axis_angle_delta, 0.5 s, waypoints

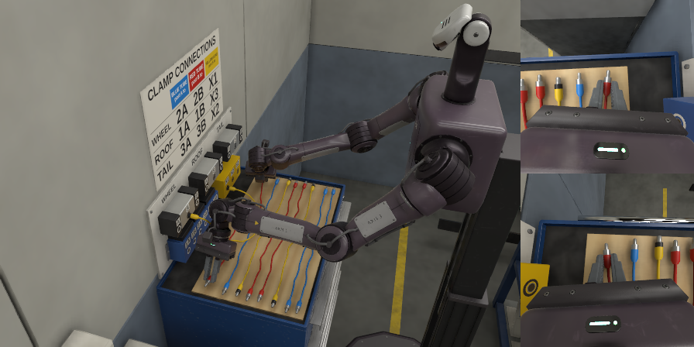R 635 -251 33, 7 -57 -82, -99 -12 -1, 13. L 646 277 36, 7 49 -87, 99 -15 -1, 13. Base. Camera 233 1130 1085, 23 -78 -58, -96 -29 0

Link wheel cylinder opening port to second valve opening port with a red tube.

right position: -8.7 11.8 4.4; rotation: 0.07 -0.19 0.98 32.5; gripper: 0.0
left position: -7.4 -4.6 9.1; rotation: -0.01 -0.02 -1.00 31.6; gripper: 0.0
base: 0.0 0.0 0.0
